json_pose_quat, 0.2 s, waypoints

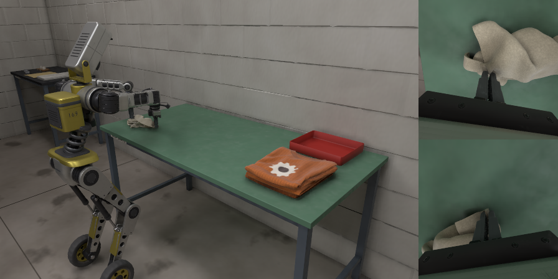R 536 59 821, 4 8 -100, -45 -89 -9, 4. L 475 237 865, 0 0 -100, -8 -100 0, 4. Base. Camera -741 -1546 1506, 69 62 -36, 66 -75 -2
{"right": {"position": [0.536, 0.059, 0.821], "rotation": [0.042, -0.972, 0.231, -0.009], "gripper": 0.004}, "left": {"position": [0.475, 0.237, 0.865], "rotation": [0.002, -0.999, 0.041, 0.000], "gripper": 0.004}, "base": [0.000, 0.000, 0.000]}

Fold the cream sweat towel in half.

{"right": {"position": [0.533, 0.054, 0.847], "rotation": [0.033, -0.966, 0.256, -0.006], "gripper": 0.000}, "left": {"position": [0.476, 0.236, 0.886], "rotation": [0.002, -0.999, 0.055, 0.000], "gripper": 0.006}}
